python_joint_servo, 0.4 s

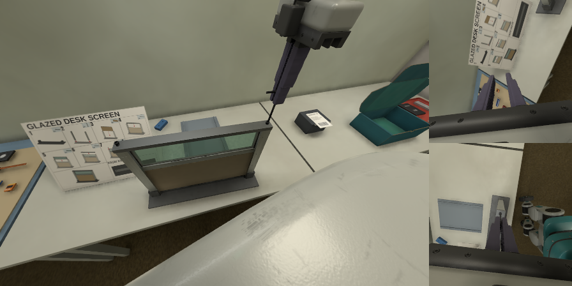R joints -7 125 33 116 -49 92 145, 332 -309 394, 1 1 -100, -96 27 0, 4. L joints 80 97 -56 128 -90 70 -46, 441 376 358, 64 -12 -76, -76 -20 -61, 27. Torso joints 398. Base. Head -28 50. Camera 138 -36 583, 57 -30 -77, -47 -88 0
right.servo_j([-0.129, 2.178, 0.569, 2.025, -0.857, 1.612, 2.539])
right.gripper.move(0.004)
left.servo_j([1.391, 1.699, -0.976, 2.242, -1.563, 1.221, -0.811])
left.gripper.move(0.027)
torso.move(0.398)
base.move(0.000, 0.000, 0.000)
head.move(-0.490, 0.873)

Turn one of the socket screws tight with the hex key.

right.servo_j([-0.221, 2.107, 0.701, 2.027, -0.908, 1.675, 1.866])
right.gripper.move(0.000)
left.servo_j([1.388, 1.703, -0.981, 2.245, -1.566, 1.212, -0.811])
torso.move(0.400)
head.move(-0.487, 0.873)
